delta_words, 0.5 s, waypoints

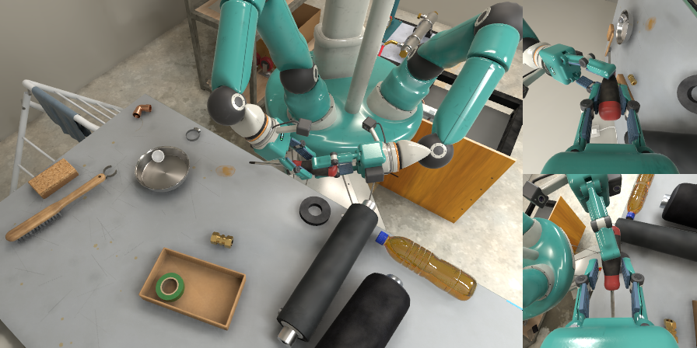R 98 614 458, 69 72 -3, -23 17 -96, 39. L 129 616 450, -97 26 1, 26 96 8, 29. Camera 814, 0 82 57, 100 0 0

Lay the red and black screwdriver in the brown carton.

R right 0 tipaway 0 close 39 L right 0 tipaway 0 close 28
